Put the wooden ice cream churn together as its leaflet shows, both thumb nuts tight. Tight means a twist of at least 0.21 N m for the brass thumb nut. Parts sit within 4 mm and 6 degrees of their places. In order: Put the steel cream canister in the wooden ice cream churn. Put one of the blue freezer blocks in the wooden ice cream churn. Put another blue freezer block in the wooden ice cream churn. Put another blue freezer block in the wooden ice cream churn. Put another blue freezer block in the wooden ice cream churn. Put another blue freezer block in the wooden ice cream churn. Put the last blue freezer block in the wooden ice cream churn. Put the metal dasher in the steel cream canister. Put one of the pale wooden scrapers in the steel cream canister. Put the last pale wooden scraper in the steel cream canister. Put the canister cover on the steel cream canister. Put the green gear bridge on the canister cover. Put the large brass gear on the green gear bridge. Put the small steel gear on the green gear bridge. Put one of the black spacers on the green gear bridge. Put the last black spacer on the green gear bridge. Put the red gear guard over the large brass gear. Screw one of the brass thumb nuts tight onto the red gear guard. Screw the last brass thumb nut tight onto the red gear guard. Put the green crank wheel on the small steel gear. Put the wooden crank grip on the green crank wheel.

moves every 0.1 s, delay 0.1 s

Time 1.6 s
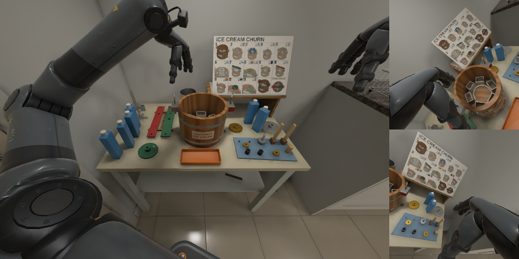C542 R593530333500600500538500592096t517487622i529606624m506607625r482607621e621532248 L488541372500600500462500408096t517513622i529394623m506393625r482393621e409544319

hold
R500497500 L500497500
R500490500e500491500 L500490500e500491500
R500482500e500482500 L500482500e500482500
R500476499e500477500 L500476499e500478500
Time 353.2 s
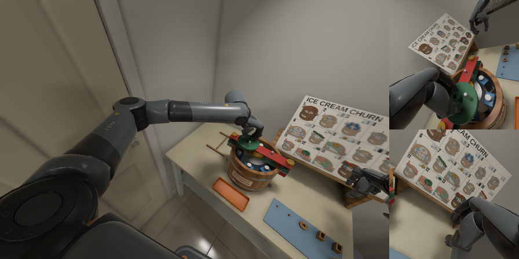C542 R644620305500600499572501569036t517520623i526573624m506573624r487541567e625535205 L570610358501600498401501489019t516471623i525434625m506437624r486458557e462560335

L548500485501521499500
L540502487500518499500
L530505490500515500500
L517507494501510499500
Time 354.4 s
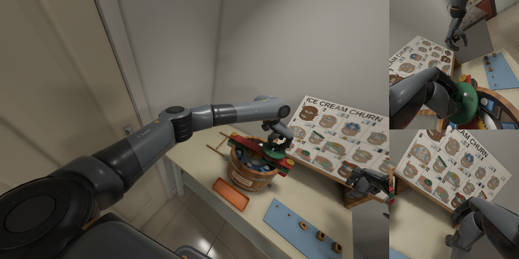C542 R644621305500600499572501569036t517520623i526573624m506573624r487541567e625535205 L593614351501600498403501526019t516471623i525434625m506437624r486458557e487562327

hold
L499499500
L499502500
L500504500
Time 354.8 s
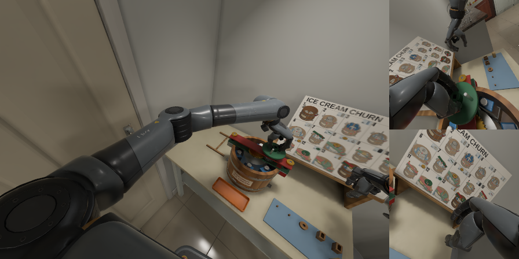C542 R644620305500600499572501569036t517520623i526573624m506573624r487541567e625535205 L593615351502600498404502526019t516471623i525434625m506437624r486458557e487563327

L500505500
L500505500
L499505499
L500499500
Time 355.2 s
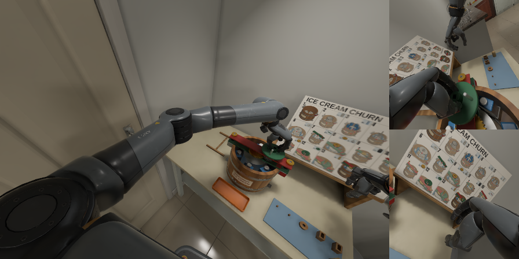C542 R644620305500600499572501569036t517520623i526573624m506573624r487541567e625535205 L593616351502600498403502526019t516471623i525434625m506437624r486458557e488564327

L499499500
hold
hold
hold
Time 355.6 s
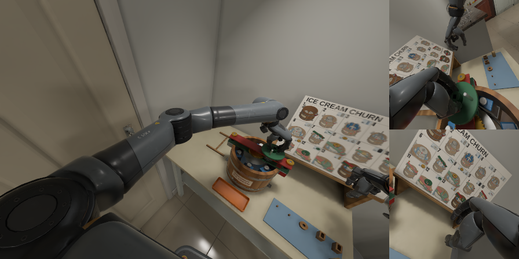C542 R644621305500600499572501569036t517520623i526573624m506573624r487541567e625535205 L593616351501600497404502526019t516471623i525434625m506437624r486458557e487563327

L500499500
hold
L500497500500503500500
L499496500500506500500
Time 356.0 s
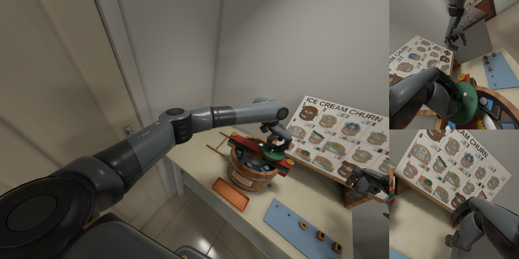C542 R644620305500600499572501569036t517520623i526573624m506573624r487541567e625535205 L593616351501600497404502527019t516471623i525434625m506437624r486458557e488563327

L500496500500505500500
L500498499
L500501499
L499504500
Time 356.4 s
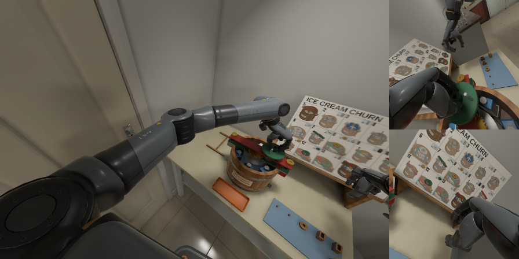C542 R644621305500600499572501569036t517520623i526573624m506573624r487541567e625535205 L593616350501600497405502532019t516471623i525434625m506437624r486458557e489563326

L499505500
L500505500
L500505500t503478493i499514495r500499500
L499504500
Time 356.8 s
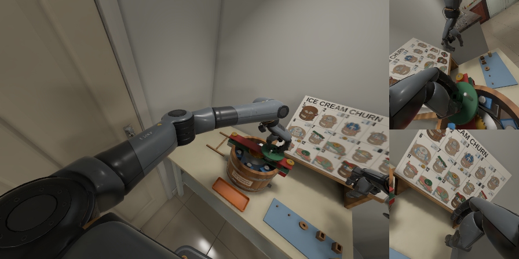C542 R644620305500600499572501569036t517520623i526573624m506573624r487541567e625535205 L593618351501600497405502532019t516471623i525434625m506437624r486458557e490564326

L499504500
L500504500
L500505500
L499505500
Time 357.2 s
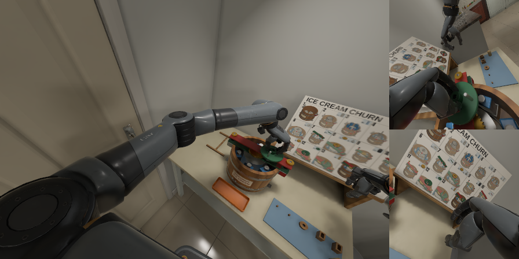C542 R644620305500600499572501569036t517520623i526573624m506573624r487541567e625535205 L593620351501600497405502532019t516471623i525434624m506437624r486457557e490566325

L499505500
L500503500
hold
hold
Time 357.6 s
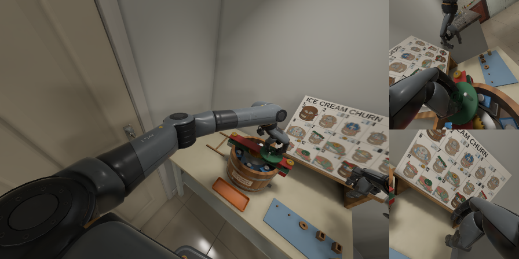C542 R644620305500600499572501569036t517520623i526573624m506573624r487541567e625535205 L593622351501600498405502532019t516471623i525434624m506438624r486457557e491566325

L500501500500498500500
L499500500500488500500
L499500500500479500500
L499501500500485499500e485497508
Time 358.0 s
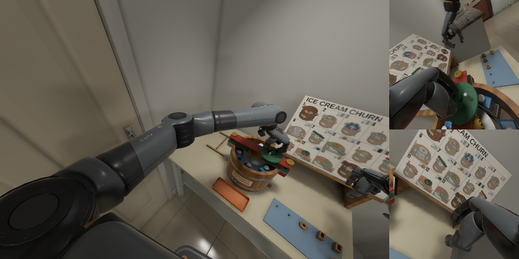C542 R644621305500600499572501569036t517520623i526573624m506573624r487541567e625535205 L593622351501600498402502520019t516471623i525434624m506438624r486457557e485566328

L499502500500495499500
hold
hold
L499502500499492500500
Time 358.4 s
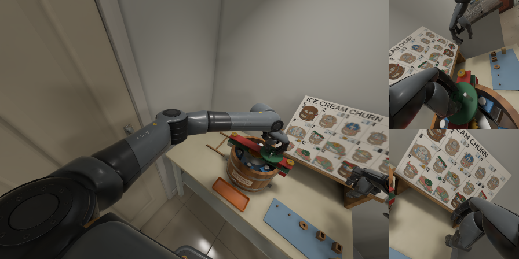C542 R644620305500600499572501569036t517520623i526573624m506573624r487541567e625535205 L593622351502600498401502511019t516471623i525434624m506438624r486457557e484565329

L499502500499486500500
L499502500500490500500
L500502500500497500500
L500502500500506500500
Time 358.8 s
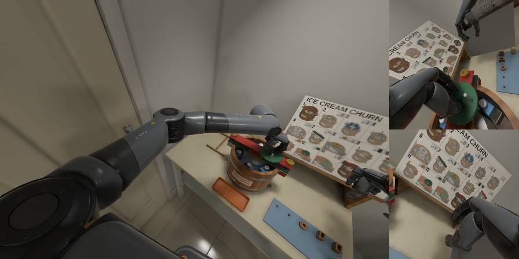C542 R644620305500600499572501569036t517520623i526573624m506573624r487541567e625535205 L593622351503600498400502497019t516471623i525434624m506437624r486457557e482565330

L500502500500512500500
L500502500500509500500
hold
hold
